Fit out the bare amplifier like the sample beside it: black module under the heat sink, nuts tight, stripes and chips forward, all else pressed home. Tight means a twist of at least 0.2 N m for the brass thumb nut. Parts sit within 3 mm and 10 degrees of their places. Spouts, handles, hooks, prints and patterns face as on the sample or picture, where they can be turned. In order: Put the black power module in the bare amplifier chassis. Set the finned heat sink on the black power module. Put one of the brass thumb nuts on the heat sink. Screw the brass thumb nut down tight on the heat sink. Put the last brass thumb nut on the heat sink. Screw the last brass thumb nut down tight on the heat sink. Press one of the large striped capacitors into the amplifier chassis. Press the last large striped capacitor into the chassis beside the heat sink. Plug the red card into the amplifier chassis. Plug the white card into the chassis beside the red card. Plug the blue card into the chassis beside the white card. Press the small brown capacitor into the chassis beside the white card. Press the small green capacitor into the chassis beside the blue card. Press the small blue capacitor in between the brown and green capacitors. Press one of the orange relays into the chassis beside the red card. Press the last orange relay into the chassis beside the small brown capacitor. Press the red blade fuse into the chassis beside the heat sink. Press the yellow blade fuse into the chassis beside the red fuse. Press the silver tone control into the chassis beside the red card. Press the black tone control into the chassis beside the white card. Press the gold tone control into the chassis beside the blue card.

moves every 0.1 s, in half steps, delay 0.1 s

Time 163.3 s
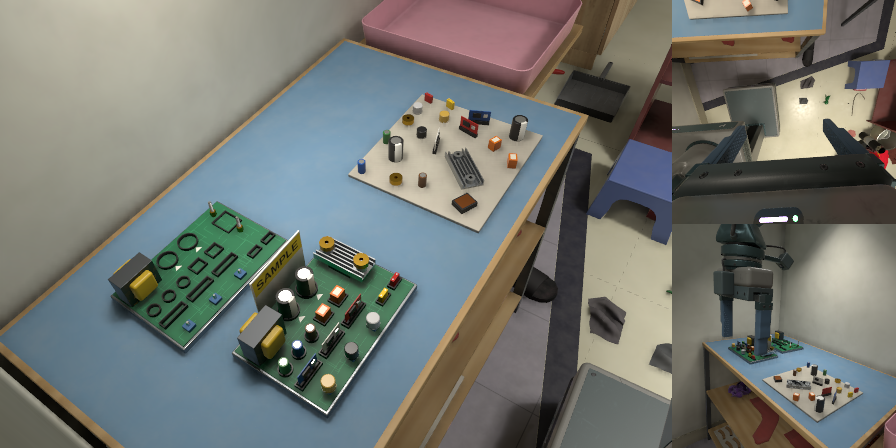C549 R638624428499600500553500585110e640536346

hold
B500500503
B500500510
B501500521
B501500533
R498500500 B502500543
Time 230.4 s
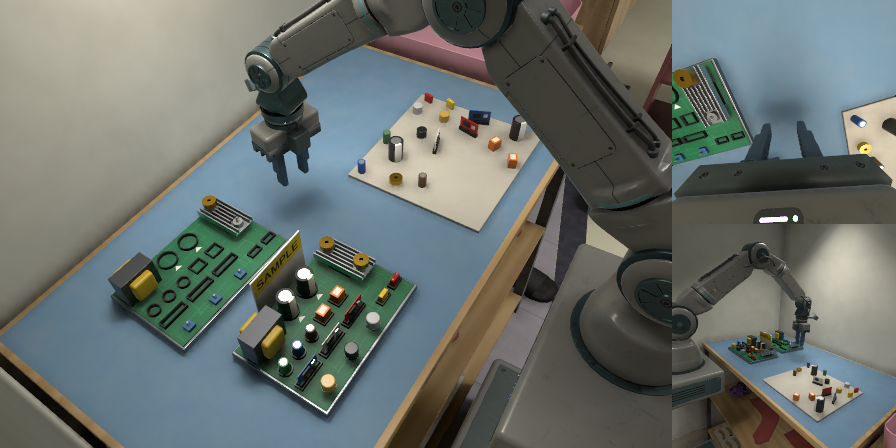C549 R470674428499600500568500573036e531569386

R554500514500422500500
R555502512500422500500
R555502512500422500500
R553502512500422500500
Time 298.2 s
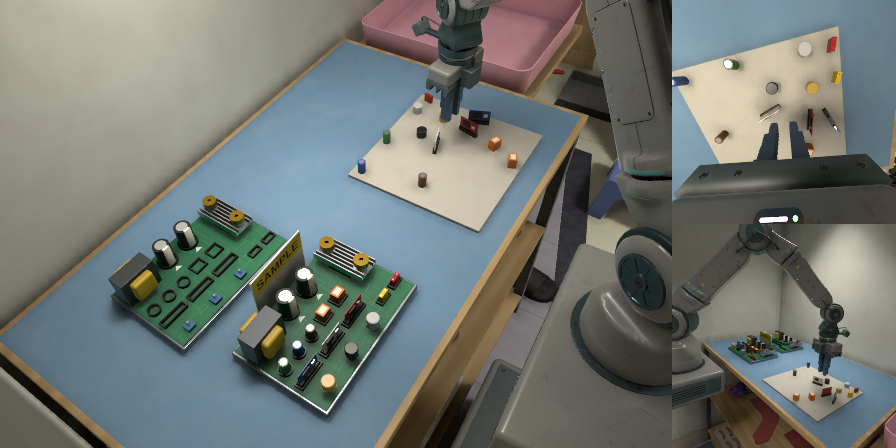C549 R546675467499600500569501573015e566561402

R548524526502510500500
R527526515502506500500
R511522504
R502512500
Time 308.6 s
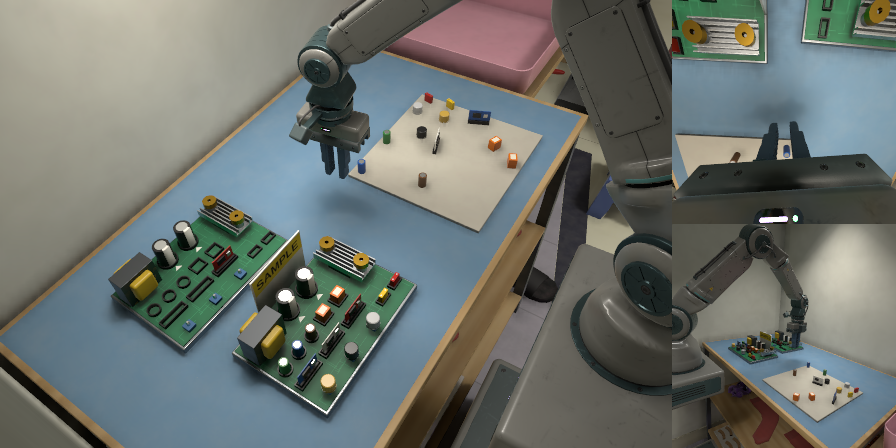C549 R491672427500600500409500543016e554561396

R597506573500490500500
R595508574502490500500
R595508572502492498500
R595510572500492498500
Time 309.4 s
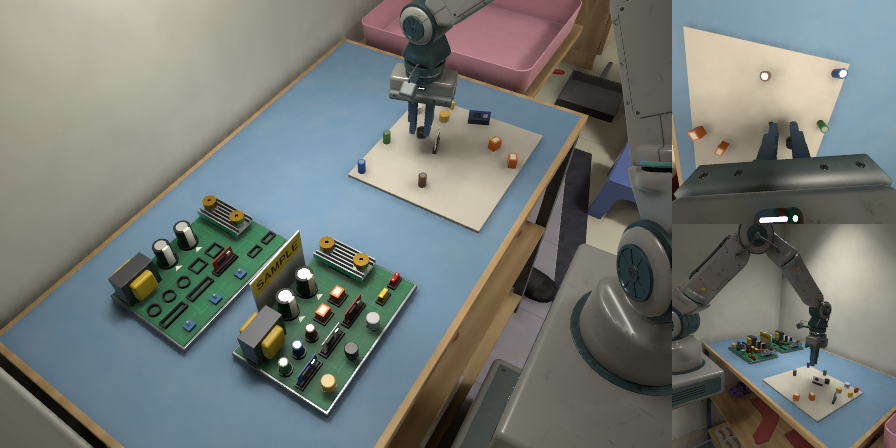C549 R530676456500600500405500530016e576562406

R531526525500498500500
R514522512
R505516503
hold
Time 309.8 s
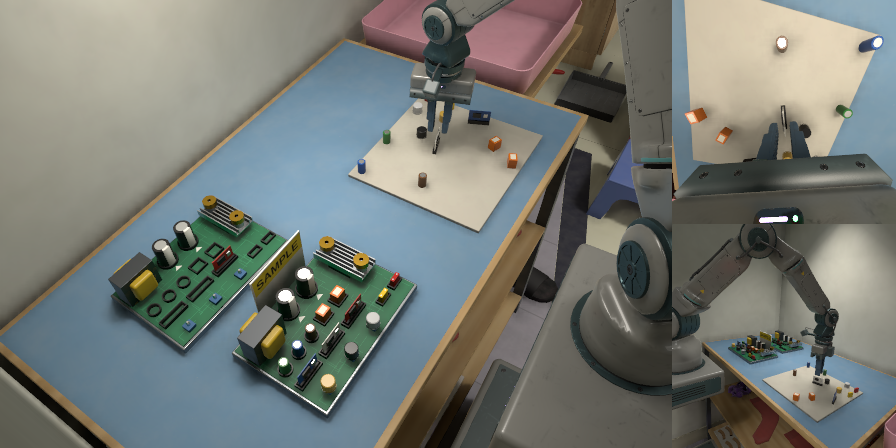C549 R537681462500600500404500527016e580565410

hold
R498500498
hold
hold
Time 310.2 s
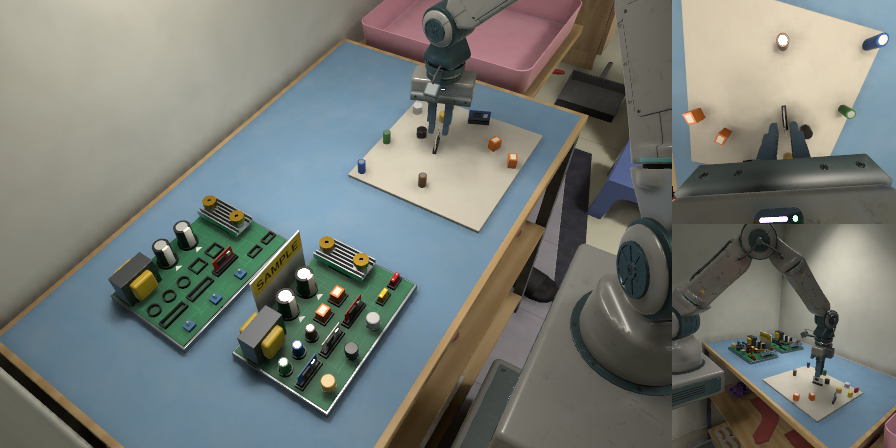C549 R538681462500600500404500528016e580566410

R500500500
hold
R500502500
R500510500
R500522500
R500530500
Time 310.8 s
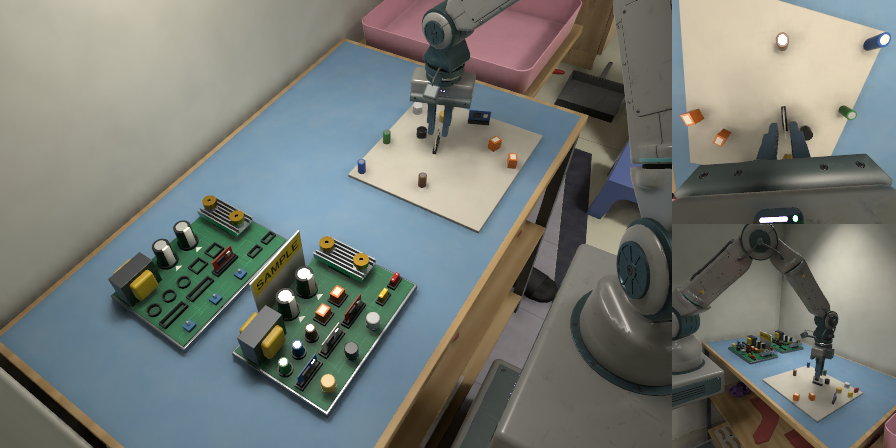C549 R538683462500600500404500528016e580566410

R500530500
R502522500
R500514500
hold
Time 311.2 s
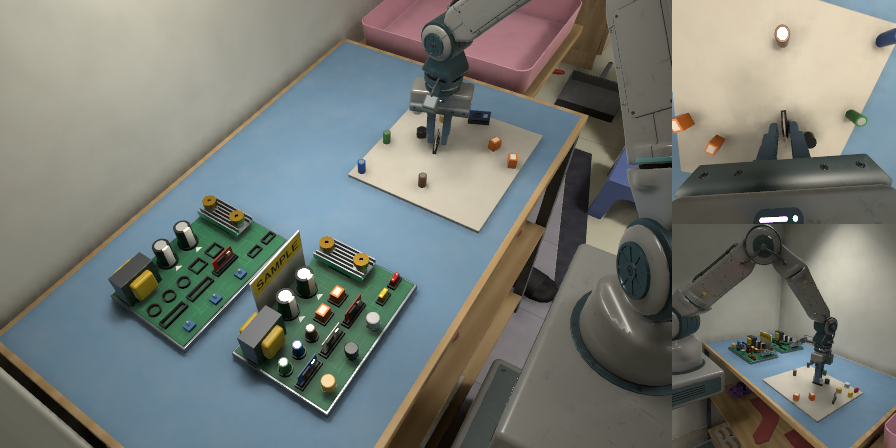C549 R538688462500600500404500527016e579569413

hold
hold
R500500500502500500484
hold
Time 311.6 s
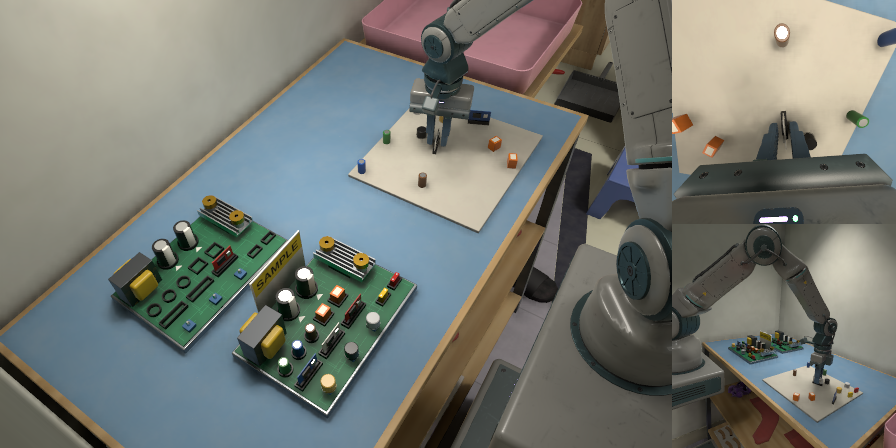C549 R538689462500600500404500528015e579569413

hold
hold
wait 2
R500488498
R497474494
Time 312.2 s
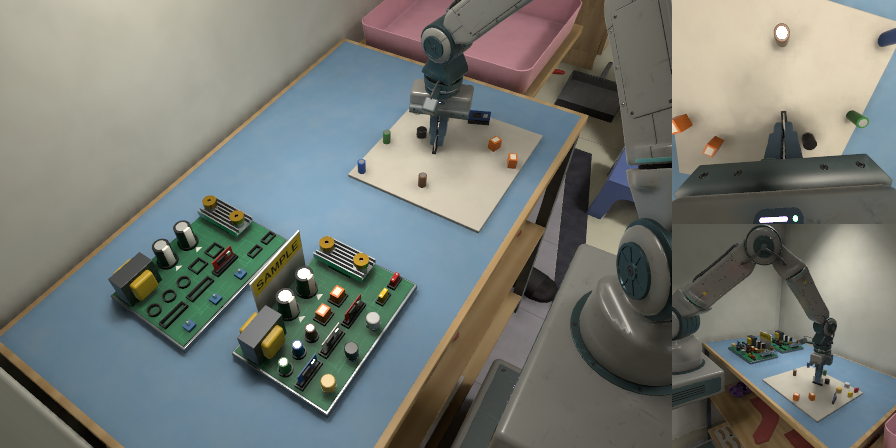C549 R538689462500600501404500528003e578569413

R481460483
R462456469500504500500
R438458451498506500500
R423464439498506500500
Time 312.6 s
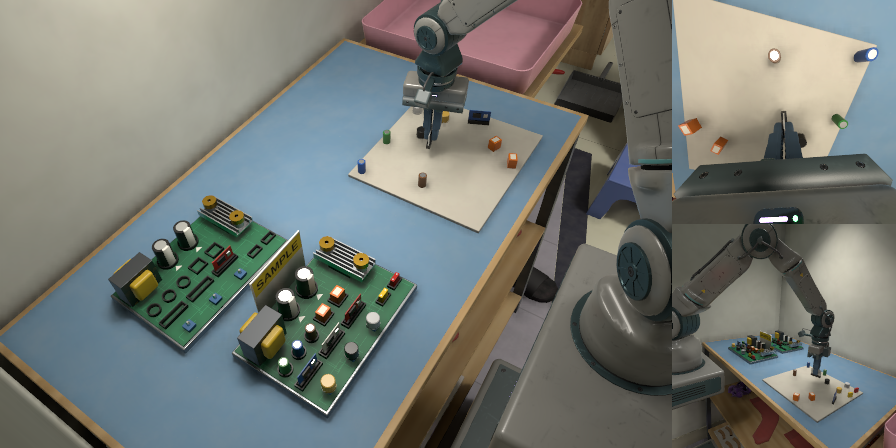C549 R532681457500600501404500529003e577565409

R416472432500508500500
R414478431500508500500
R413482429500508500500
R415486428498508500500
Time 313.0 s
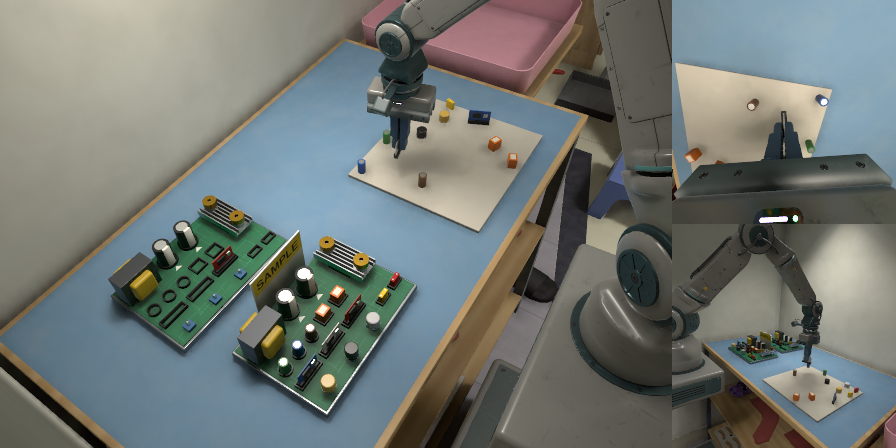C549 R515675444500600500406500534003e569560402

R413488429500508500500
R414490431500508500500
R414492431500508500500
R414496431500508500500
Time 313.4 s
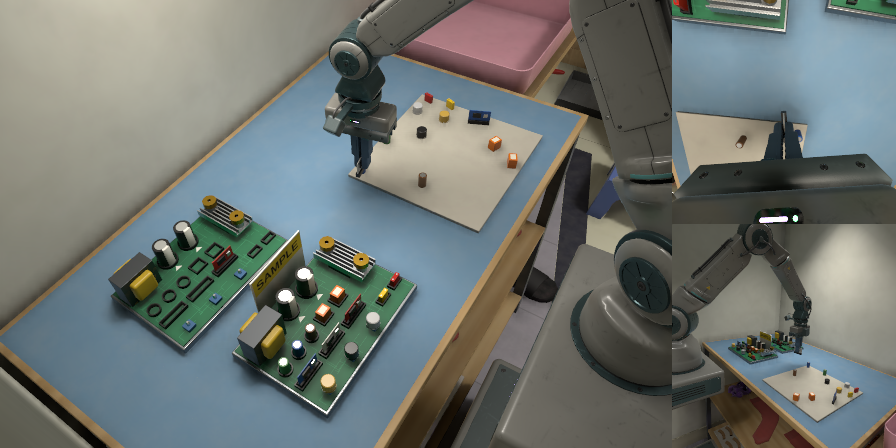C549 R498673430500600500408500539003e558559397

R413498429500508500500
R413500429500508502500
R413500429498508502500
R414500431498508502500
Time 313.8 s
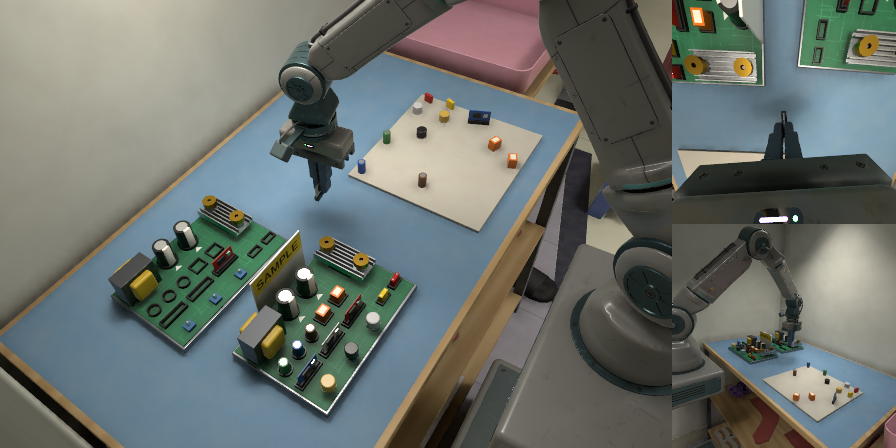C549 R480673416500600500411500545003e547561392

R414500431500508500500
R413500429500508500500
R413500429500508500500
R413500429500508502500
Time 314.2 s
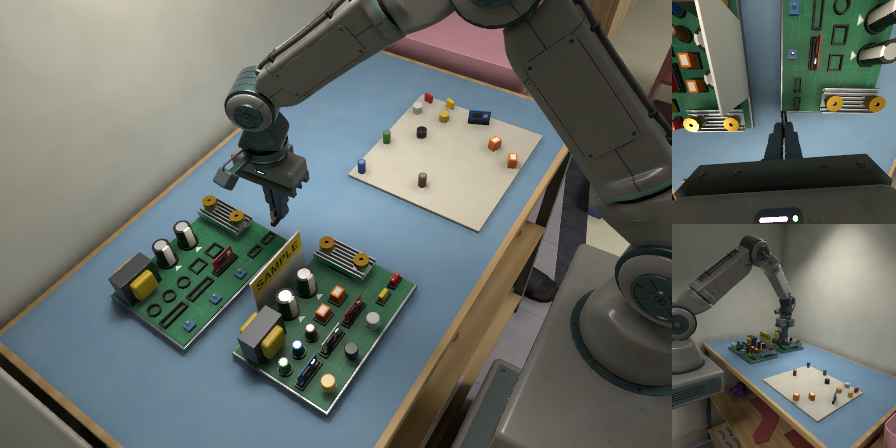C549 R462673402500600500413500550003e535566387

R416500430500508500500
R416500430500508500500
R414504431500508500500
R416510432500508502500
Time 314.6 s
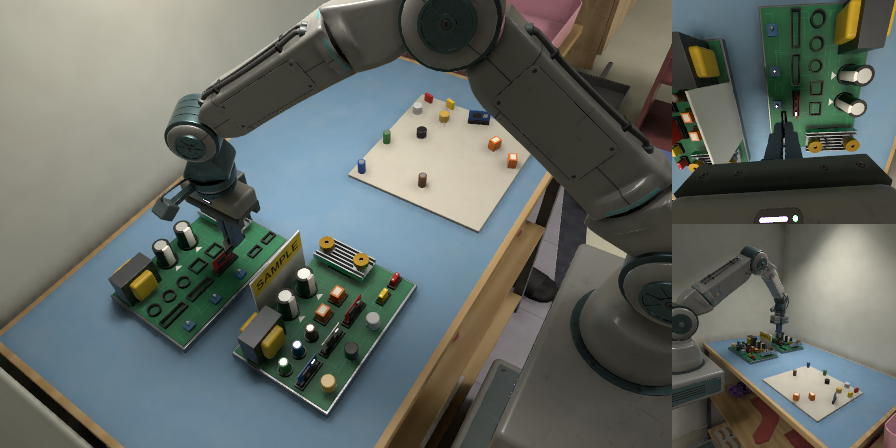C549 R444673388500600500416500554003e523573380

R432524444500506502500
R452536460500504502500
R472540479
R486534492
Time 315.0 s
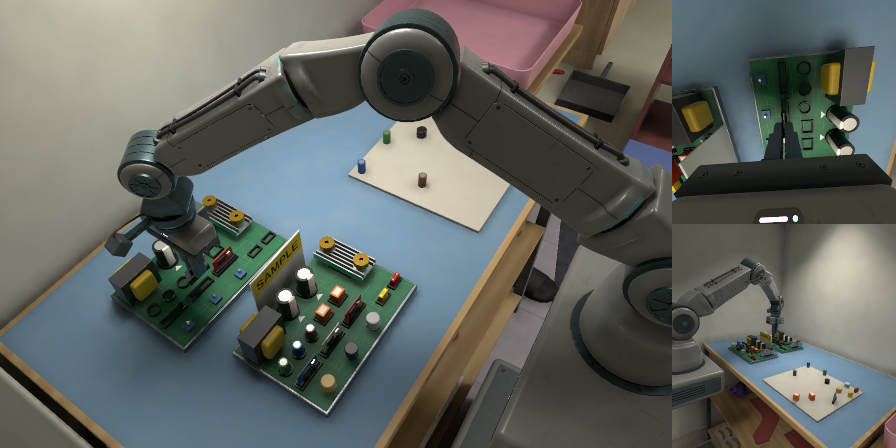C549 R431678378500600500418500557003e512583373

R498522498
R500510500
hold
hold
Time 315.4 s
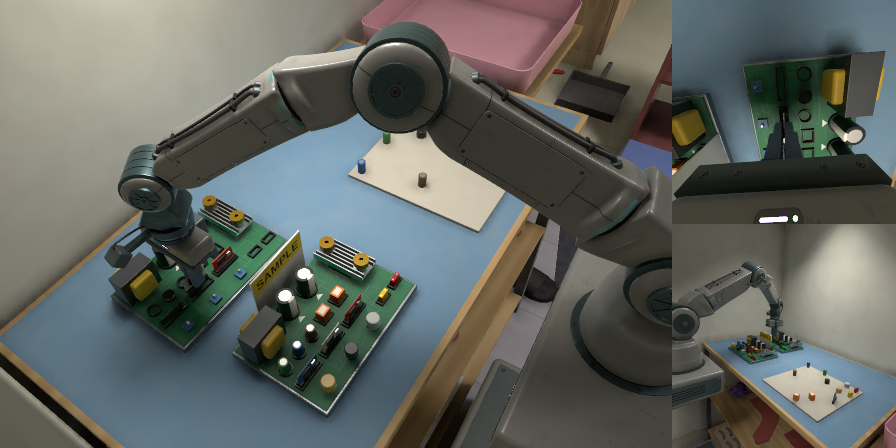C549 R430682378499600500418499557003e510586373

hold
R502506502500502498500
R502512502
R500514500
R500510500
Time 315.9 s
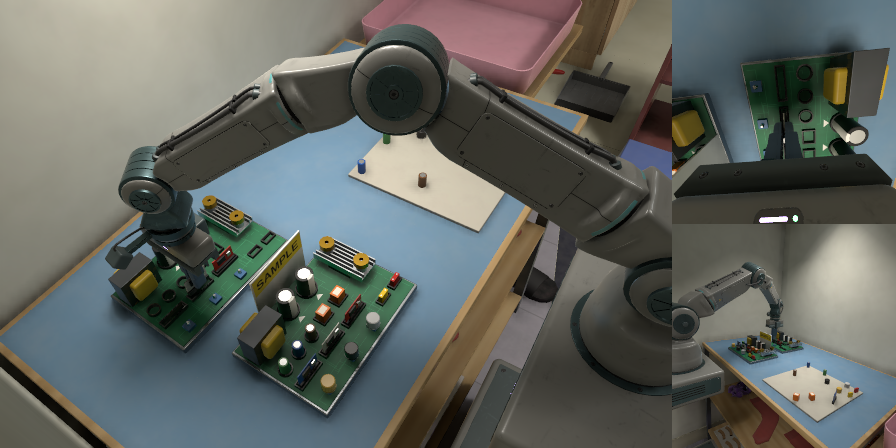C549 R430683378500600500419500558003e509587373

R500508500
hold
R500506500
hold
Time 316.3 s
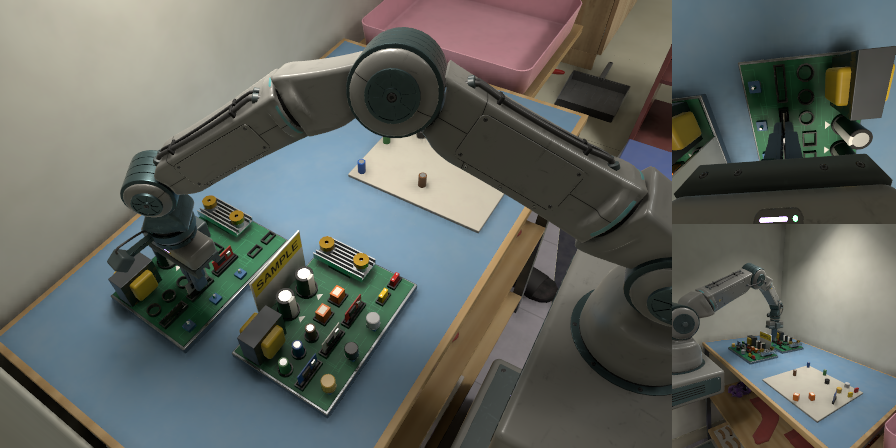C549 R430685378500600500419500558003e509588373

hold
R500512500
R500520500
R500526500
R500528500
hold
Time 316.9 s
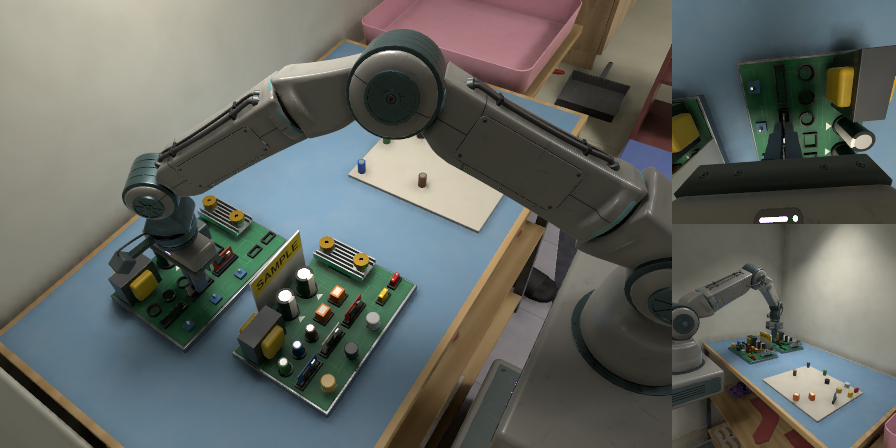C549 R430686378500600500419500558003e509589373

R500524500
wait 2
R500512500
R500504500
R500500500
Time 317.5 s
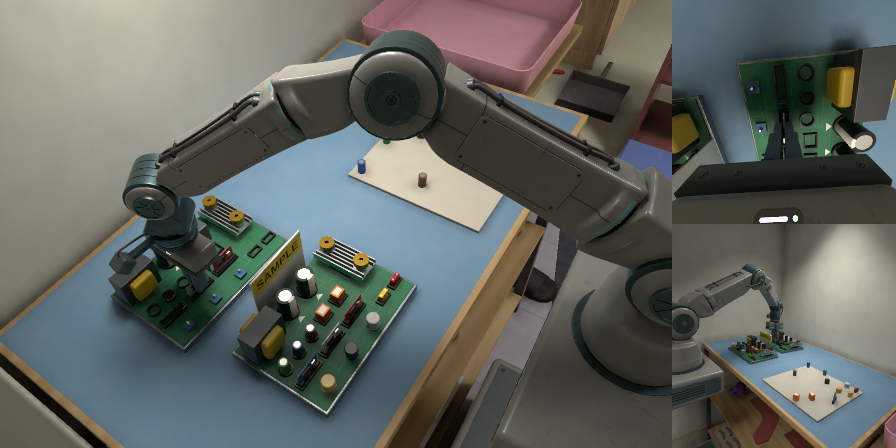C549 R430686378500600500419500558003e509589373

R500496500
hold
hold
R500496500500500500510
R500496500500500500508
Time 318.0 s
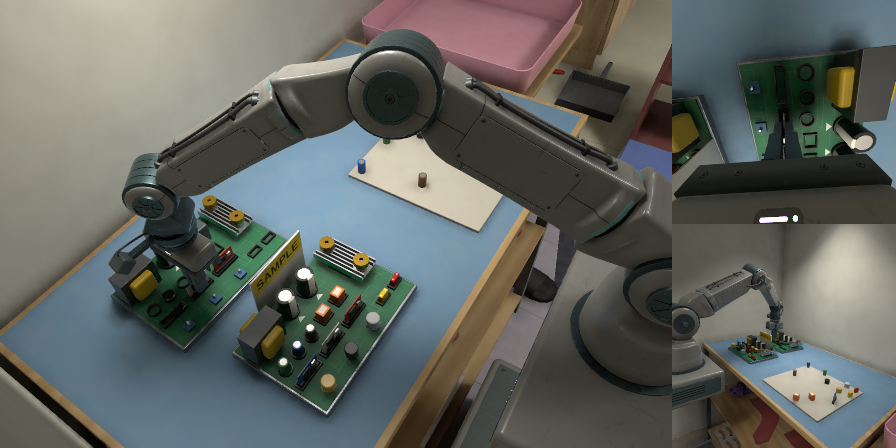C549 R430686378500600500419500558003e509588373

hold
hold
R500494500
R500480500
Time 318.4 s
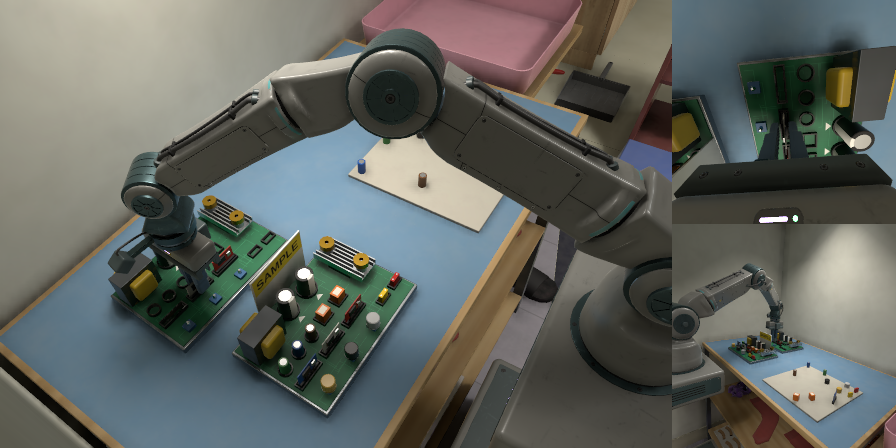C549 R430686378500600500419500558013e509588373

R507464505500502500500
R521452516500506500500
R545450534500512500500
R567458554500516500500e557440532
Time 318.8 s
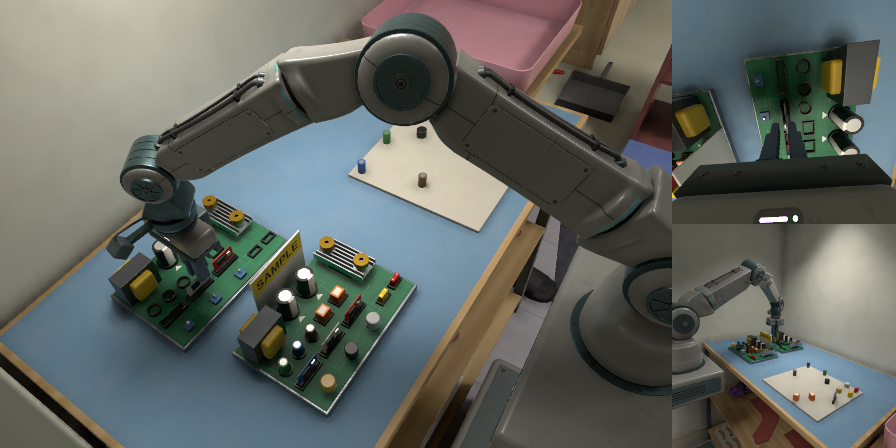C549 R433678380500600500420500560011e511584373

R582470568500520500500
R589482571500522500500
R591488570500524500500
R591494570500524500500
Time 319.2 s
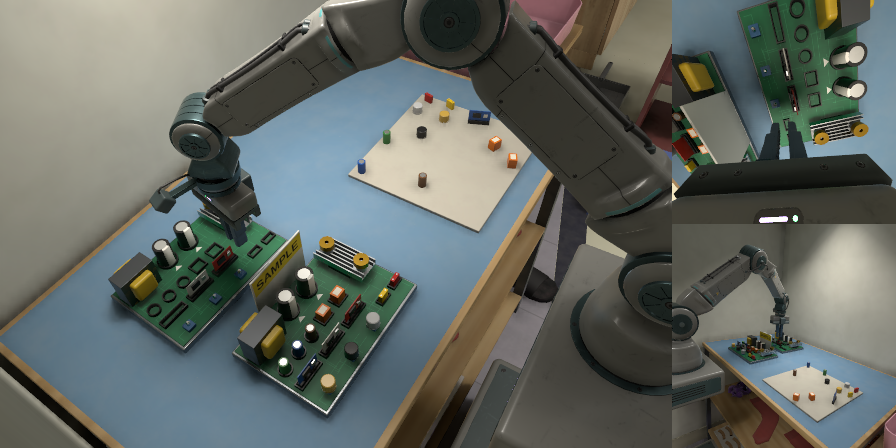C549 R450672393500600500430500571011e524572379

R589496573500522500505
R589498573500522498500
R589500573500522498500
R591500572500524500500
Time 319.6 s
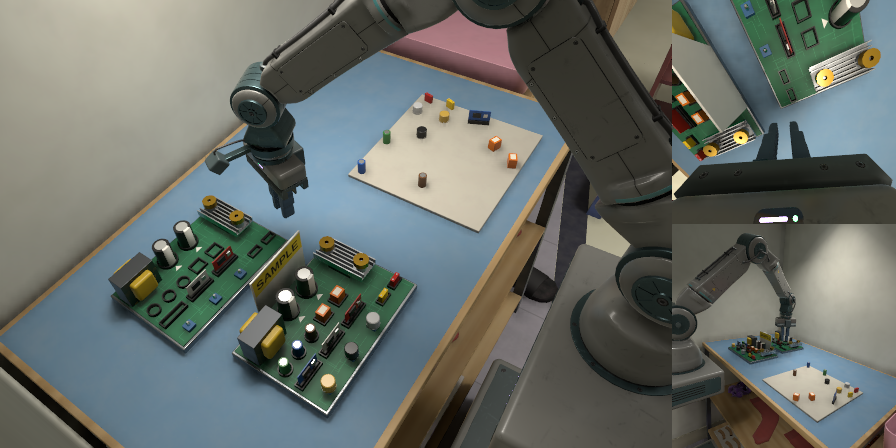C549 R468672407500600500443500582016e536564384

R591500572500524500500
R591498572500524500500
R589500573500522498500
R589500571500522500500
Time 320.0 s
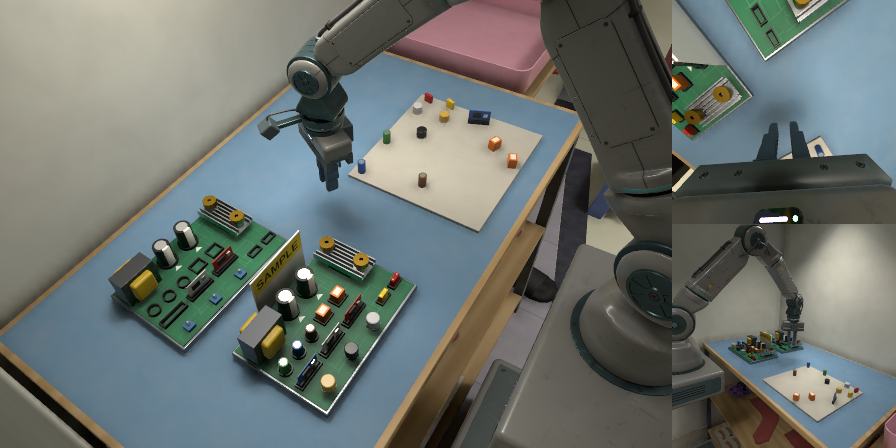C549 R487672421500600500457500590016e546559387

R589500573500522500500
R591500572500524500500
R591502572500524500500
R591504572500522500500
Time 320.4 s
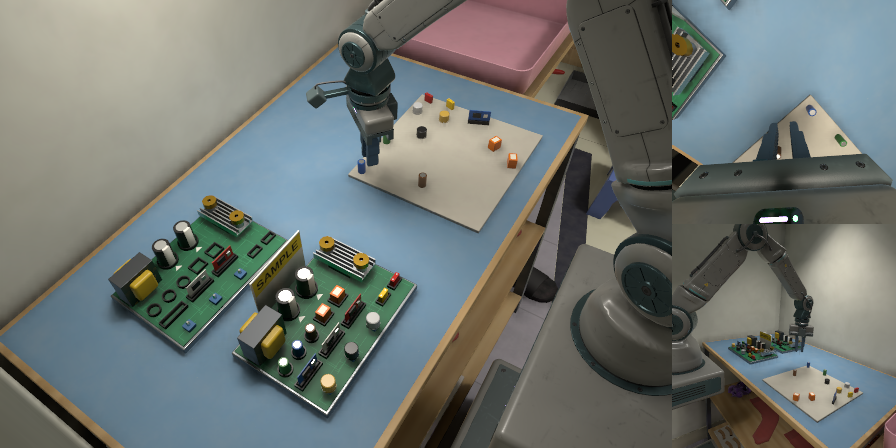C549 R505672435500600500472500596016e555557391

R589504573500522498500
R589504573500522498500
R589504571500524500500
R591506570500524500500
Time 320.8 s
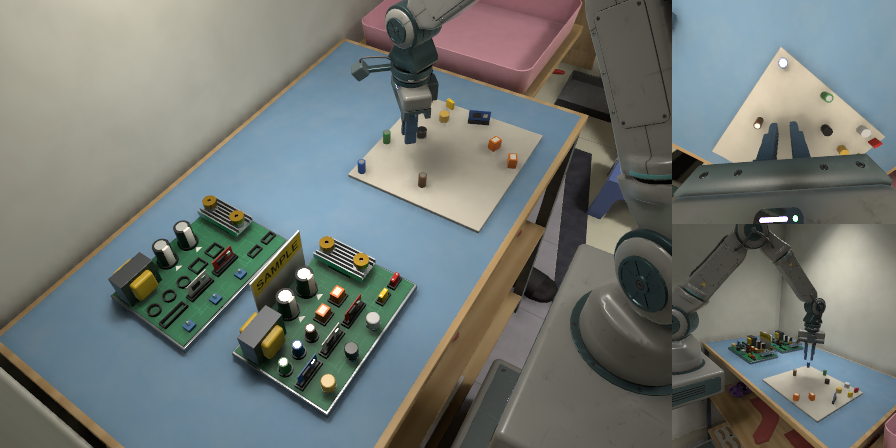C549 R524673450500600500488500599016e563557396

R591508572500524500500
R589510573500522500500
R589510573502522500500
R591514570502524500500
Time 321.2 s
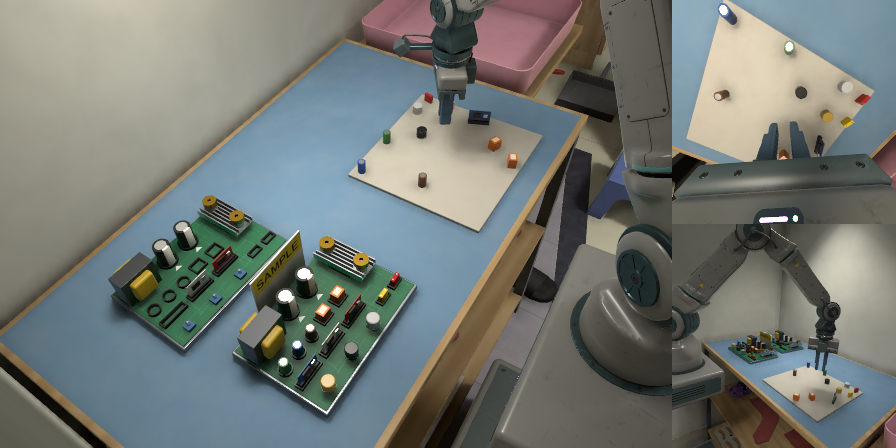C549 R542674464500600500504500600016e571560402

R582516566500522500500
R572520556500518500500
R551522541500512500500
R531522523502508500500
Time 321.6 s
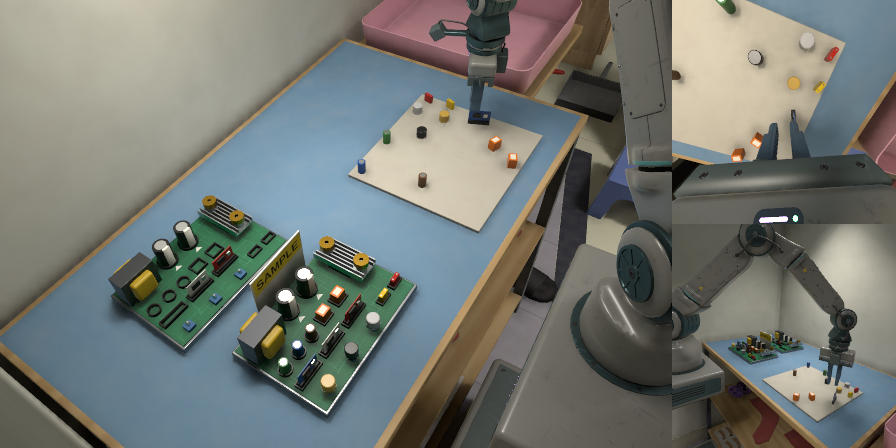C549 R558678476500600500518500598016e577565409

R514520512
R505514503
hold
hold
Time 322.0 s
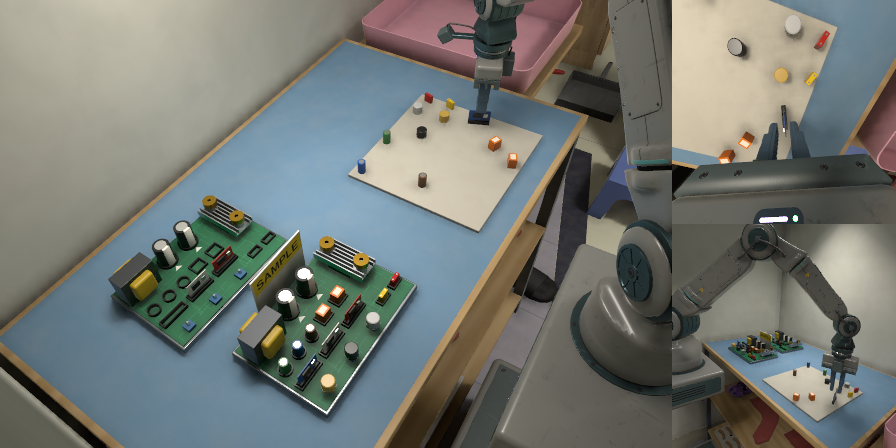C549 R561681479500600501521499598016e579568412

hold
R498502500
hold
R500500500
hold
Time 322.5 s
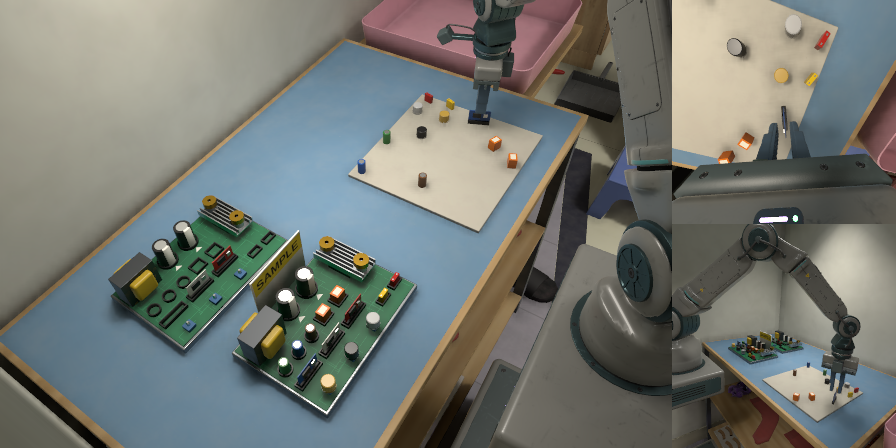C549 R561682479500600501520499598016e578568412

hold
hold
R500512500
R500522500
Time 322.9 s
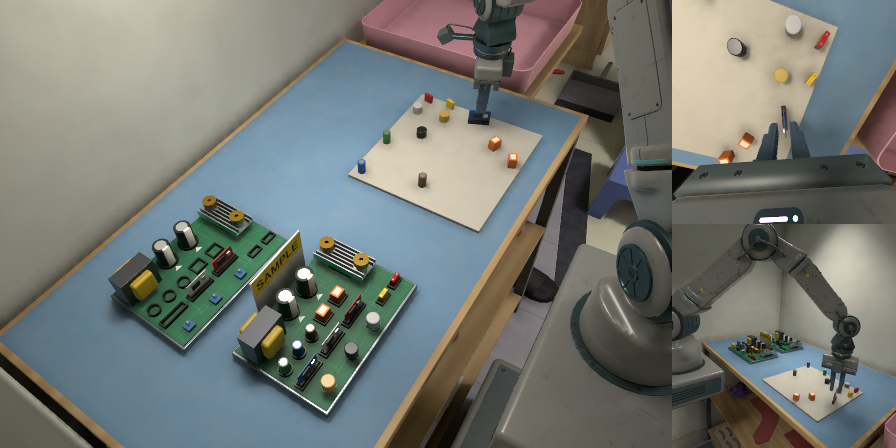C549 R561681479500600501520499598016e578568412

R500530500
R500528500
R500522498
R500514500
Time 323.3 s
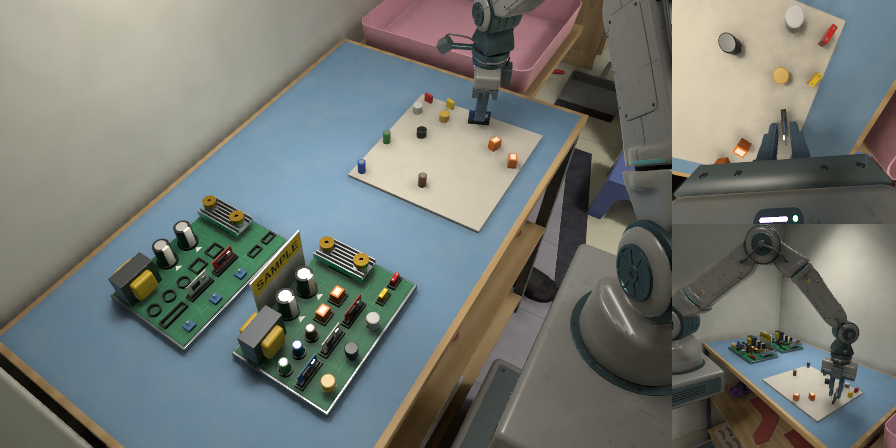C549 R561687479500600501520499598016e578570414

R500506500
hold
hold
R500500500500500500484
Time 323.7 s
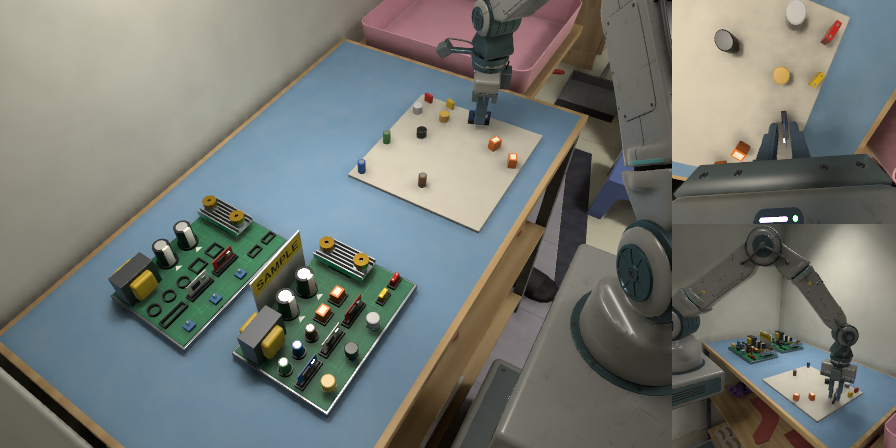C549 R561689478500600501520499598016e578571415

hold
hold
hold
hold
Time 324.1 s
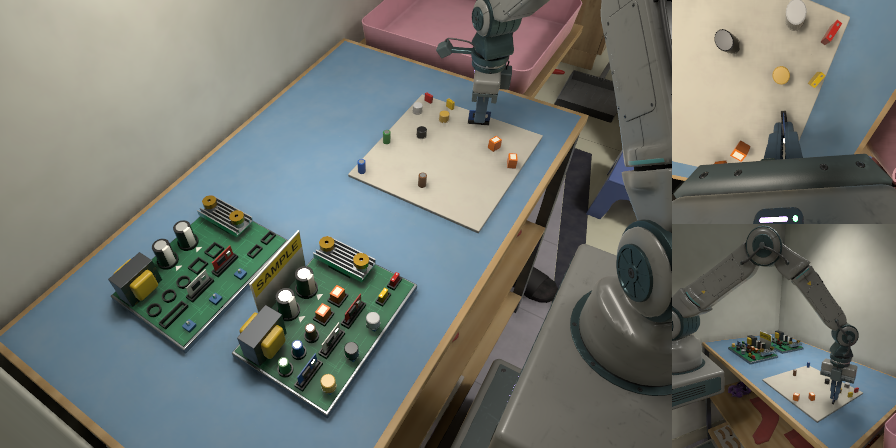C549 R561689478500600501520499598003e578571415

hold
R498486500
R495470495500498500500
R478458482500494500500
R458456463500490498500
R435458447500486498500
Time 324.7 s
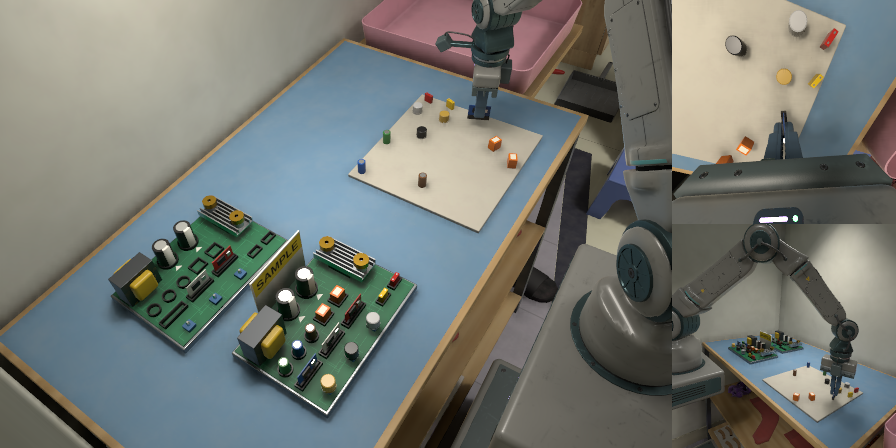C549 R560684477500600501519499598003e578568412

R423462435498482500500
R415470427498478500500
R411476425500478500500
R409480426500478500500
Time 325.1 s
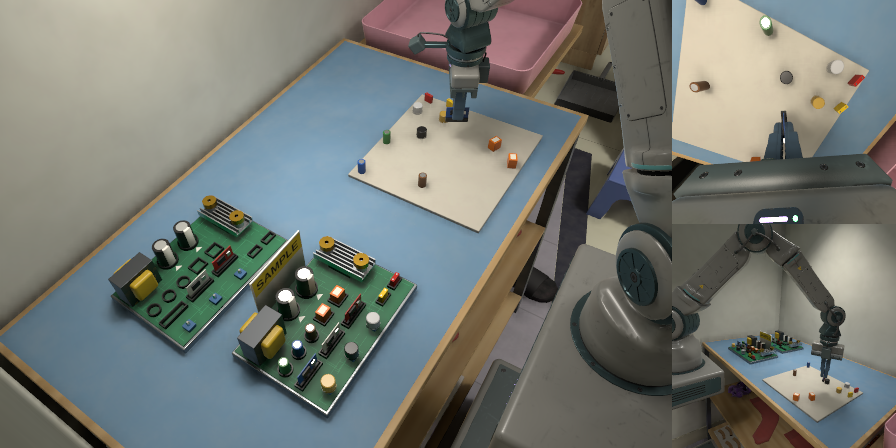C549 R545676465500600500507500600003e572561404

R411482425500478500500
R411486425498478500500
R410488423498480500500
R410490423500478500500
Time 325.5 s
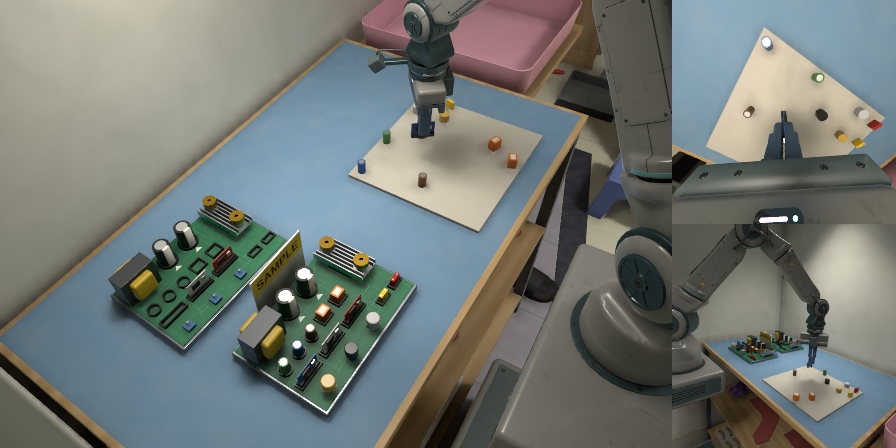C549 R526672450500600501491500600003e565557396

R411492425500478500500
R411492425500478500500
R409496426498478500500
R410496423500478502500
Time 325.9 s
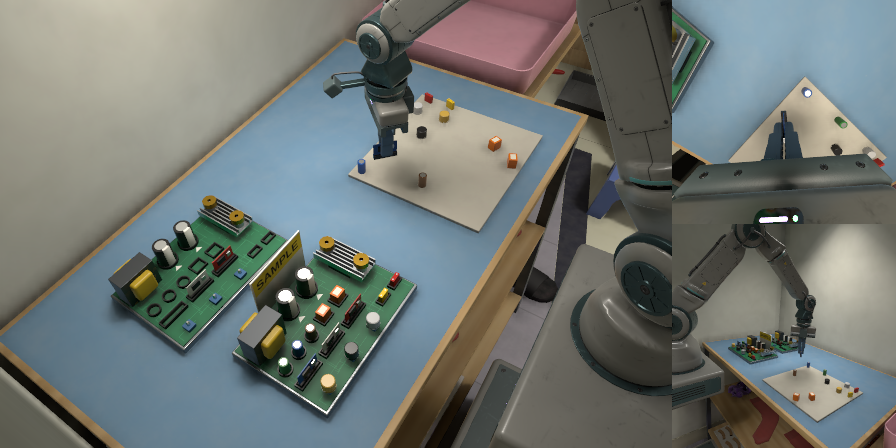C549 R508671435500600500476500597003e557555390

R410498423500478502500
R410498423500478500500
R411500425498480500500
R409500426500480500500
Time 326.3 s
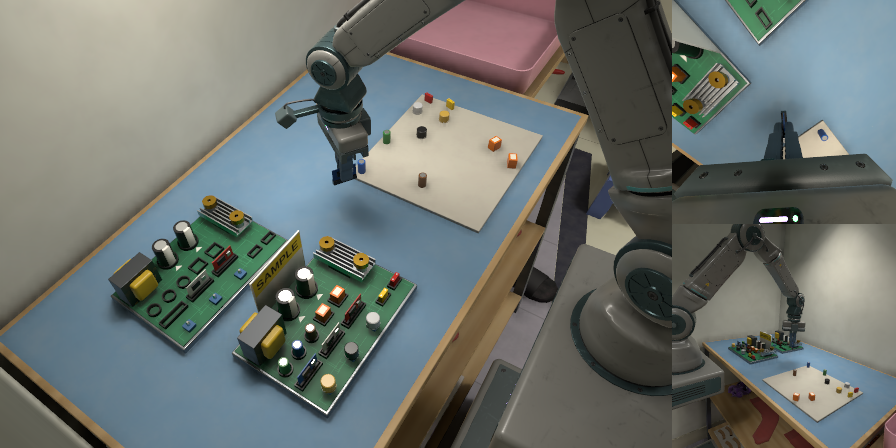C549 R490670420500600500461500592003e549557386

R411500425500478500500
R410500423500478500500
R410502423500478502500
R411500425500478502500
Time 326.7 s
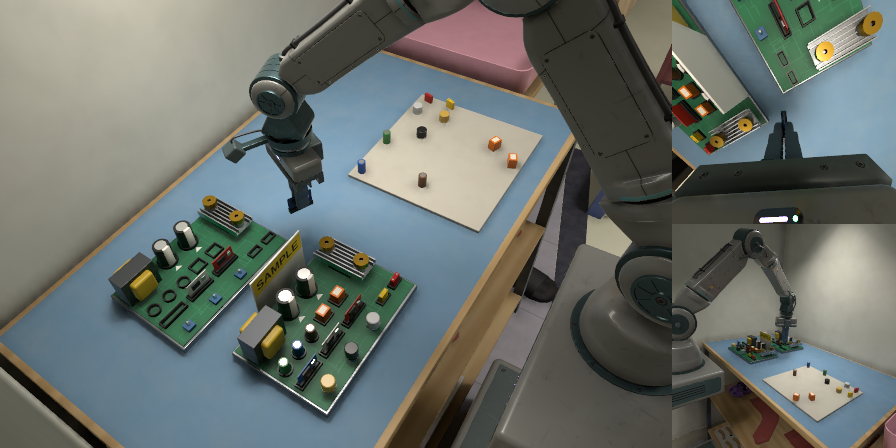C549 R471670405501600500448500585003e538561382

R411500425500478500500
R411500425500480500500
R410500423500478500500
R410500423500478502500
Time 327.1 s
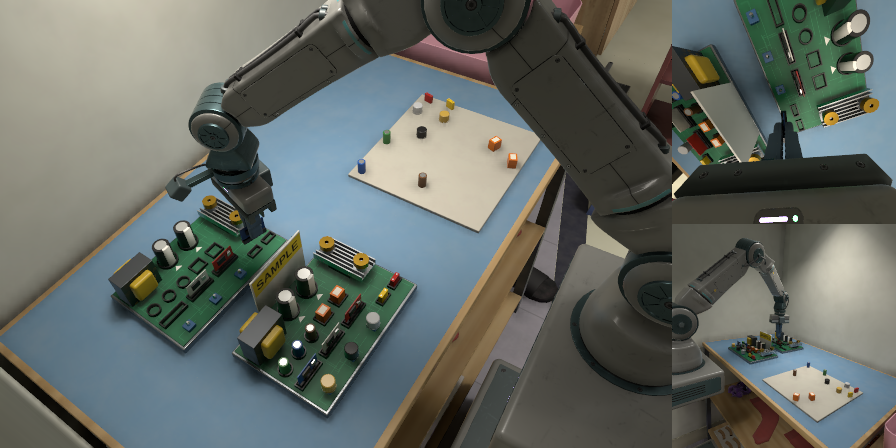C549 R452670390500600500436500577003e527568377

R411504425498478502500
R411514427500480500500
R416524430500480500500
R430536440500484500500
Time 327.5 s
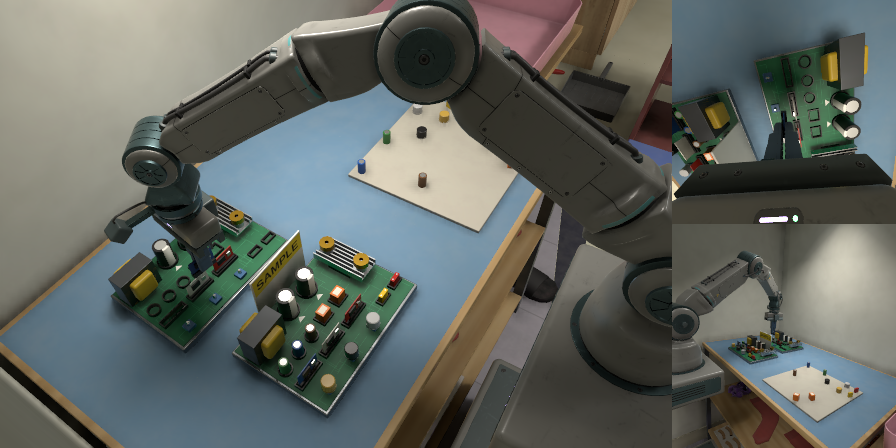C549 R434671375500600500425500566003e514578371

R447542455500488502500
R469542475500492502500
R486536488
R496522499
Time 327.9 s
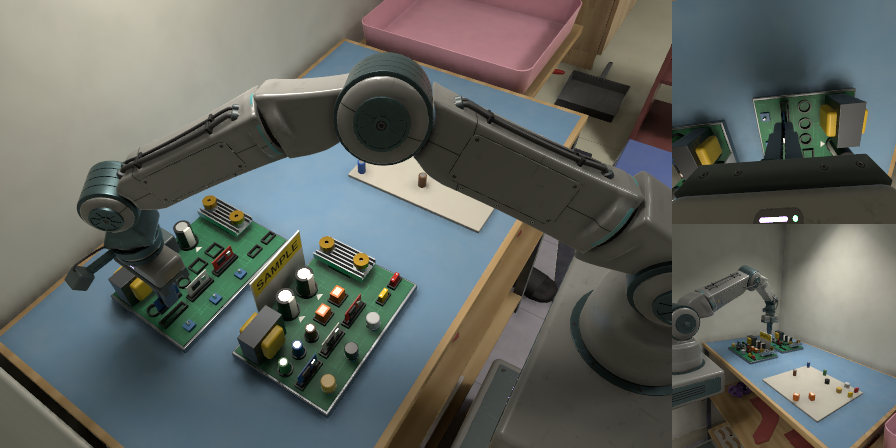C549 R422679366500600500419500558003e505591365

R500510500
R500502500
hold
R500500500
